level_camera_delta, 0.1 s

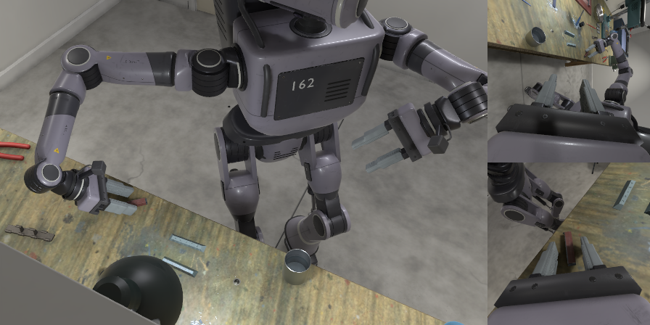R -252 914 685, 71 67 22, 29 1 -96, 46. L 259 684 634, -79 61 -7, -56 -66 50, 46. Camera 935, 2 75 66, 100 -3 0

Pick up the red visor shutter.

R500503500500500500500 L500499500500500500501
